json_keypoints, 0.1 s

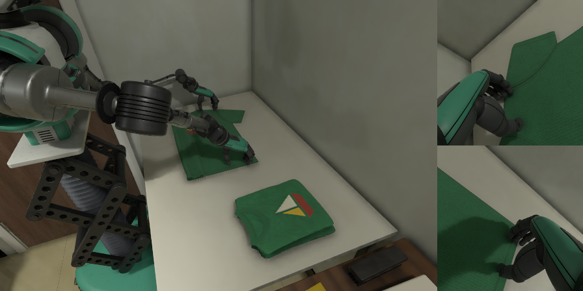R 541 -137 800, 0 1 -100, 100 0 0, 50, tips 15 14 124, 21 79 125, 4 79 125, -12 80 121, -28 82 109. L 549 278 801, 0 -1 -100, -100 -1 0, 50, tips 15 -14 124, 21 -80 125, 4 -79 125, -12 -80 122, -28 -82 109. Base. Camera 305 -790 1419, 20 76 -62, 95 -31 -8
{"right": {"points": [541.4, -138.4, 920.1, 506.0, -137.4, 800.3, 575.8, -137.3, 800.0], "thumb": [15.2, 14.3, 124.2], "index": [21.1, 79.0, 125.0], "middle": [3.6, 79.0, 124.9], "ring": [-12.3, 79.9, 121.4], "little": [-28.0, 81.9, 109.2]}, "left": {"points": [549.3, 279.0, 920.7, 513.9, 277.7, 800.8, 583.9, 278.3, 800.6], "thumb": [14.8, -14.5, 124.3], "index": [20.9, -79.7, 125.5], "middle": [4.0, -79.2, 124.9], "ring": [-12.5, -79.9, 122.0], "little": [-28.0, -81.6, 109.3]}, "base": [0.0, 0.0, 0.000]}

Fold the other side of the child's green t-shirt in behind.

{"right": {"points": [541.5, -138.8, 919.3, 506.0, -137.9, 799.4, 576.1, -137.8, 799.1], "thumb": [15.1, 14.0, 124.0], "index": [21.2, 79.4, 125.0], "middle": [3.6, 79.2, 124.9], "ring": [-12.6, 79.1, 121.6], "little": [-27.9, 82.1, 109.1]}, "left": {"points": [549.2, 279.1, 919.7, 513.9, 277.8, 799.8, 583.9, 278.4, 799.6], "thumb": [14.6, -14.5, 124.2], "index": [20.9, -79.4, 125.2], "middle": [3.9, -79.1, 125.0], "ring": [-12.6, -80.5, 122.8], "little": [-28.0, -81.7, 109.2]}}
